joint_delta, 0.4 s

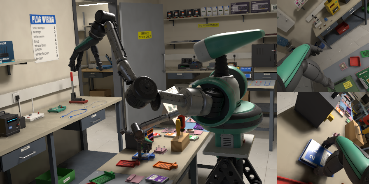R joints 56 26 -75 60 33 -96 128, 529 -277 19, 0 -1 -100, -2 -100 1, 70, tips 15 4 125, 23 89 126, 7 90 125, -10 41 58, -21 39 53. L joints 106 48 -45 78 69 -113 19, 483 330 624, 0 0 -100, -100 1 0, 96, tips 15 12 123, 21 -106 124, 4 -106 125, -13 -107 122, -28 -104 102. Torso joints 405. Base. Camera -270 1522 763, 40 -90 -18, -91 -40 -6

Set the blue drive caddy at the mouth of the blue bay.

R539556533619522400489485t503543492i498475498m500480497r500501499l500501499 L499500500501500500500500 B500500500
